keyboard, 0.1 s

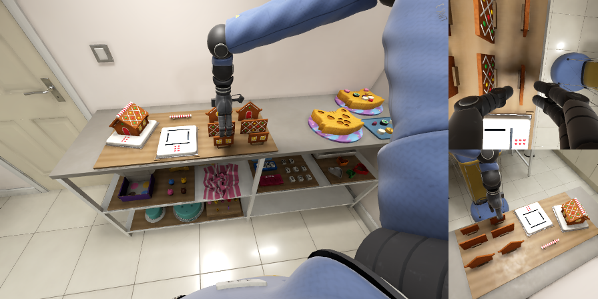R -2 488 608, 1 100 -5, 13 -5 -99, 38, tips 0 -31 176, 15 30 178, -15 29 178. Base. Camera 614, 0 72 70, 100 0 0

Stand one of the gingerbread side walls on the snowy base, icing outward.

> a1 f9 x8 thumb 0 2 0 index 0 -2 0 middle 0 -2 0
